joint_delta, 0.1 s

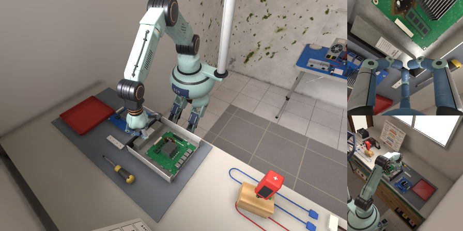R joints -15 35 82 -3 54 5, 545 148 82, 2 1 -100, 98 19 2, 12, tips 0 -14 133, 13 7 133, -12 7 133. Torso joints 261. Base. Camera 823 570 703, -54 -44 -72, -61 79 -3

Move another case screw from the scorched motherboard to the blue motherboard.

R470556415497524605501t500500500i500500500m500500500 B500500500
